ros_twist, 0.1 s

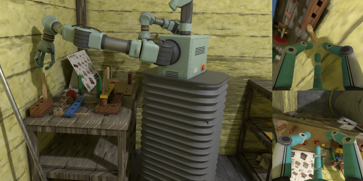R 429 -241 1060, 0 0 -100, -23 97 0, 42, tips 0 -29 146, 26 15 146, -25 15 147. L 676 426 1013, 23 16 -96, -11 98 14, 28, tips 0 22 146, 19 -11 147, -19 -11 147. Base. Camera -449 1154 1253, 54 -80 -29, -82 -56 3

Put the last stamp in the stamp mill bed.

right_twist: {linear: {x: 0.000, y: 0.000, z: 0.000}, angular: {x: 0.00, y: 0.00, z: 0.00}}
right_gripper: {position: 0.042}
right_thumb: {thumb_x: 0.000, thumb_y: 0.000, thumb_z: 0.000}
right_index: {index_x: 0.000, index_y: 0.000, index_z: 0.000}
right_middle: {middle_x: 0.000, middle_y: 0.000, middle_z: 0.000}
left_twist: {linear: {x: 0.000, y: 0.000, z: 0.000}, angular: {x: 0.00, y: 0.00, z: 0.00}}
left_gripper: {position: 0.028}
left_thumb: {thumb_x: 0.000, thumb_y: 0.000, thumb_z: 0.000}
left_index: {index_x: 0.000, index_y: 0.000, index_z: 0.000}
left_middle: {middle_x: 0.000, middle_y: 0.000, middle_z: 0.000}
cmd_vel: {linear: {x: 0.000, y: 0.000}, angular: {z: 0.00}}
